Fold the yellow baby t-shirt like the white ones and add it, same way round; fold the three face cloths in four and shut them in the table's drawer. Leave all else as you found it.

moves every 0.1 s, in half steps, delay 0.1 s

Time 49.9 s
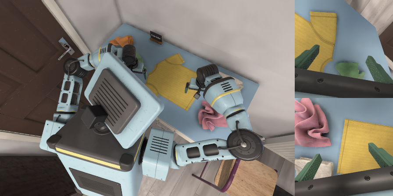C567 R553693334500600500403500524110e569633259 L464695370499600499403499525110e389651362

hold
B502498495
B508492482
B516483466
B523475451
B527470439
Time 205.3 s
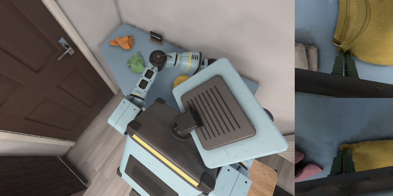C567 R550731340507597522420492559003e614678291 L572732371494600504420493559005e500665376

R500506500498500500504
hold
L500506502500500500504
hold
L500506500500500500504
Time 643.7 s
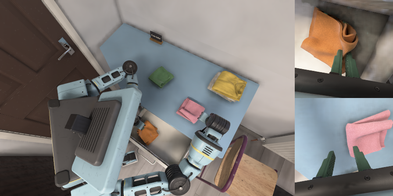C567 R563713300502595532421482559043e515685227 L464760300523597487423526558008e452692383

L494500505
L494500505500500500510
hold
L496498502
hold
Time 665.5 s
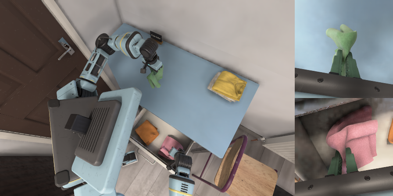C567 R520760258487596525422475558010e502696172 L493687370504600501427503568009e426654404

R500500500500500502500
R502504498
R506508495500500500510
R508506495
R508500495500500500504
R508498495
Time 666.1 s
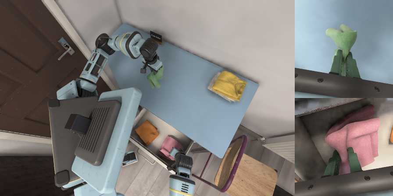C567 R520761257487596525423474558021e501696172 L493687370504600501427503568009e426654404

R506498495500500500511
R504500496
R502500498
R502500500
R500498500
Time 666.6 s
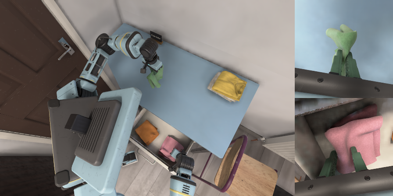C567 R522760256487596525423474558034e501696171 L493687370504600501427503568009e426654404

R500490500
R502478498498500498500
R504462496
R506448495498500496503
R506442495
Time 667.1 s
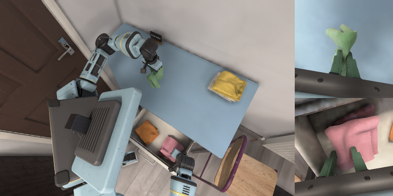C567 R522756255487596524422476558034e501694171 L493687370504600501427503568009e426654404

R503442494498500498500e503470492
R503442494500500498500
R503442494502500498500
R501440492502500498500
R501438490502502498500
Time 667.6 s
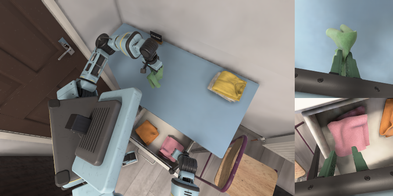C567 R523740254490597523422478558037e502687169 L493687370504600501427503568009e426654404

R499438490502502498500
R499440490502500498500
R499462494500500498500
hold
hold
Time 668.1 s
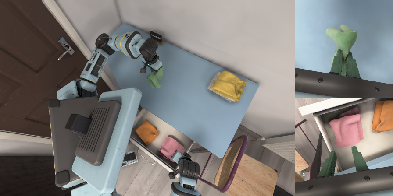C567 R523725251493597524422479559037e501682166 L493687370504600501427503568009e426654404

R500500500
R497500494500500500496 L501500494
R489500465502500498500 L509498463
R480500433504500498496 L518496428500500498500
R477500420506502497500 L520494410
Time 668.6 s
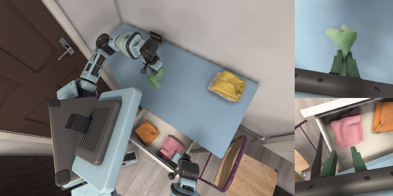C567 R522725249493597525422480559033e499682163 L494687367504600501427503568009e427654403

R475500424506502497496 L518494412500500498500e547484464
R476500434506500497500 L517496418e541482464
R477500444506500499496 L515498420498500498500e541484462
R480502452506502499500 L513498421
R480504460504502498496 L511498423498500498500
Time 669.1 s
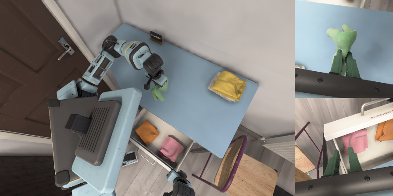C567 R516725230496595530422478558021e481678146 L499685344506600501427504568009e440650393

R481508470504500498500 L507498425
R482514476506500497496 L504500427500500498500
R482522479506502497500 L502500430500500498500
R482530481506502497497 L500498432e525486462
R483538485506502497500 L496498436498500498500e521484464
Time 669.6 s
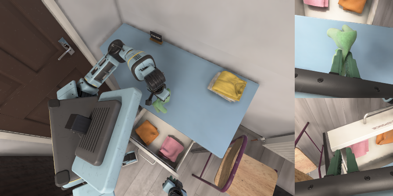C567 R511728221498594535422477558013e468674138 L500685324508600500427506568009e450648382

R481542490508502495497 L493500438
R482548498506502495500 L489500441500500498500
R484548501506502497497 L487500441500500498500
R490530503 L483502441498500498500
L479504442496500498500
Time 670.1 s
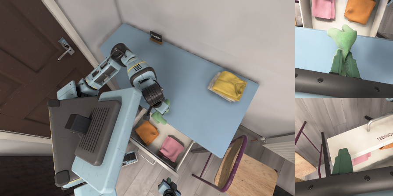C567 R506740220502592540422476558000e462672136 L498685307509600500427507568009e455645373

R500500500 L477506440496500498500
L474508438
L475512442498500498500
L475514448496500498500e510494473
L478516460
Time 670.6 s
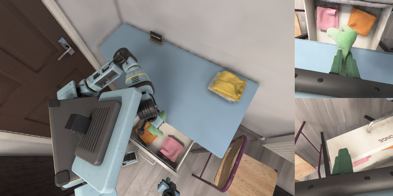C567 R506741220502591540422476558000e462672136 L492687291511599498427510568009e459644364

L483518469
L488522479498500498500
L493528487
L493536491496500500500
L493544493
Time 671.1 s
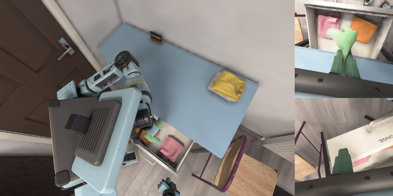C567 R506741220502591540422476558000e462672136 L488692284512599496427512568009e461645360

L495550492
L495556492
L497564494498500498500
L498570496e508532501
L498574498e508534501
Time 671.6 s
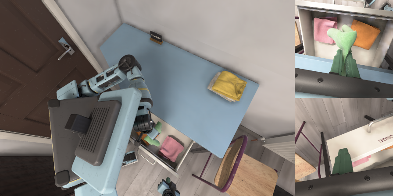C567 R506741220502591540422476558000e462672136 L486707281511599494427512568009e464652360

L498572498498500500500e508534499
L498546498
hold
hold
hold
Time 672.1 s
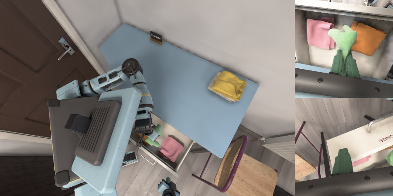C567 R506741220502591540423476558000e462672136 L486721281511599493427513568009e466659360

hold
L502500500
hold
hold
hold
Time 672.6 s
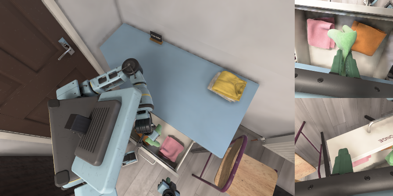C567 R506741220502591540422476558000e462672136 L486721281511599493427513568009e466659360

hold
hold
hold
hold
hold
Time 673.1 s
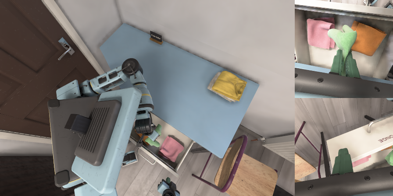C567 R506741220502591540422476558000e462672136 L486721281511599493427513568009e466659360

hold
hold
hold
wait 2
L496518504500500498500
L491536507
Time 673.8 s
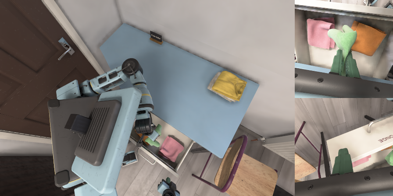C567 R506741220502591540422476558000e462672136 L486721281512599493427513568009e466659360

L487542511498500498500
L483540512
L477538516498500496500
L474534518497500494500
L470534523496500496500
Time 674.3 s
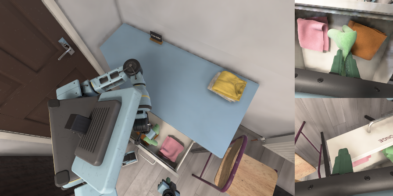C567 R506741220502591541422476558000e462672136 L481732285514599492428516567009e465664364

L468534523496500496500
L466536523498500496500e489514529
L466536523498500496500e488516527
L466536523498500496500e488520525
L468536521496500496500e486524527
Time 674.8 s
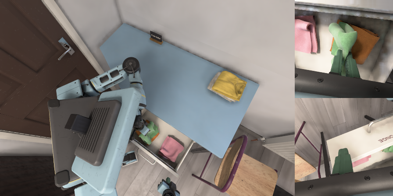C567 R506741220502591540423476558000e462672136 L472742291517598489429520567009e462669371

L470534519496500496500
L472532521498500496500
L474530518498500496500
L475528516498500496500
L477528516498500496500
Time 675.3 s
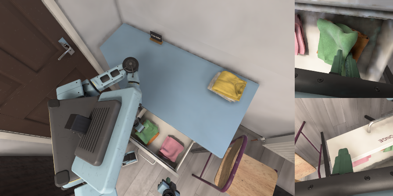C567 R506741220502591541422476558000e462672136 L464750296521597486429524566009e458676377

L481524514498500496500
L489514507
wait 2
L500500500
L500502500
L498508502e500502500
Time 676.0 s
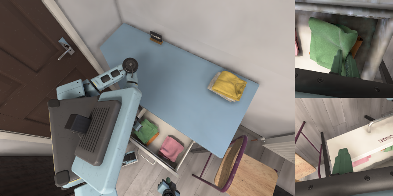C567 R506741220502591540423476558000e462672136 L461754298522596485430526566009e456681380

L496514502500500500504e500504502
L494510505
L494504505500500500507
L494500505
L494498505500500500511
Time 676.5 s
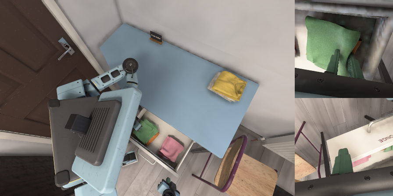C567 R506741220502591540422476558000e462672136 L460757299522596485430526566021e456682381

hold
L496500502
hold
L498498500
L500490502
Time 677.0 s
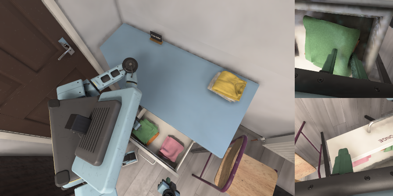C567 R506741220502591540422476558000e462672136 L459756300522596485430526566032e455682381

L500478504500500502503
L499464506
L499452508502500502500e498456504
L501444510502500502500e495448508
L503442510502500504504e491448511
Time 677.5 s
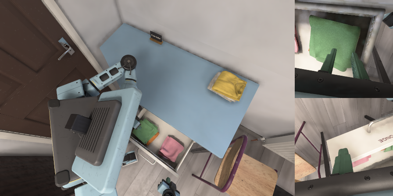C567 R506741220502591540423476558000e462672136 L459749301521597486429525566035e454676383

L507442513504504504500e489448507
L512440517506506503503e487442507
L516436521506508503500e477444516
L518434524506510503503
L523438530508510503500
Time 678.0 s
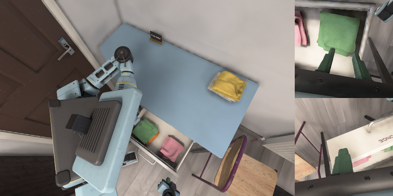C567 R506741220502591540422476558000e462672136 L461733305518598489432520570042e451661386

L523444532508508503503
L521448532506510501500
L519454534506510501503
L515458539506510501500
L514460541506512501503
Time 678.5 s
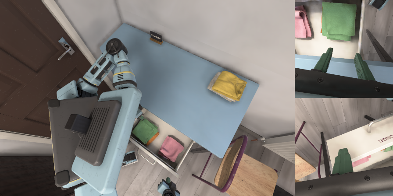C567 R506741220502591541422476558000e462672136 L467718314515599493438514577051e442652392

L512462543506512501500
L510464547506512501503
L509466551506512501500
L507470554506510501503e458492526
L505474556506510501500e456494526
